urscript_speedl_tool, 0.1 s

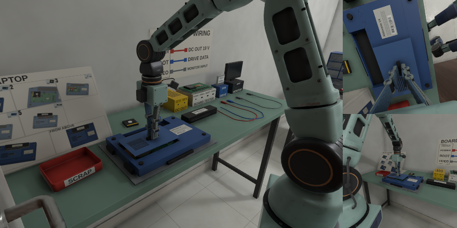R -57 368 648, 0 100 0, 65 0 -76, 11. Base. Camera 440, 1 42 91, 100 -3 0

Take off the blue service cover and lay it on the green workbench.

speedl(in_tool([0.033, -0.001, -0.025, 0.00, 0.00, 0.00]), a=5)
rq_move(255)
set_base([0.000, 0.000, 0.00])
